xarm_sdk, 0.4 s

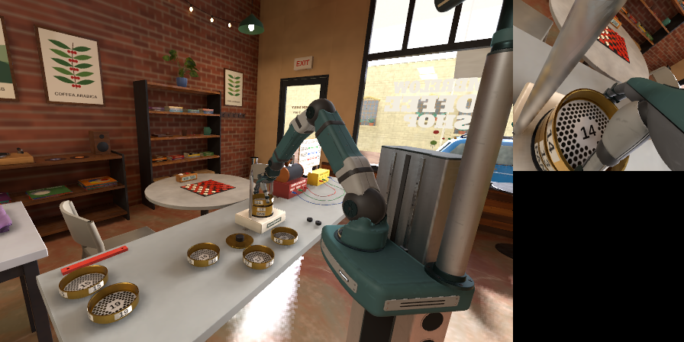R 270 -563 137, -1 3 -100, 33 -94 -3, 96, tips 16 -23 117, 21 113 120, 4 112 122. Base. Camera 451 576 550, -13 -97 -22, -99 12 4
arm.set_servo_cartesian([270.0, -563.1, 137.4, -178.0, 0.0, 19.1])
arm.set_gripper_position(850)
arm.move_thumb(15.6, -23.2, 117.4)
arm.move_index(21.4, 112.9, 119.8)
arm.move_middle(3.8, 111.8, 122.0)
base.move(0.0, 0.0, 0.0)

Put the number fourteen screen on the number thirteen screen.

arm.set_servo_cartesian([270.6, -564.7, 131.0, -178.6, 0.0, 19.1])
arm.move_thumb(14.6, -0.2, 123.4)
arm.move_index(20.4, 91.9, 125.2)
arm.move_middle(5.8, 98.8, 124.0)
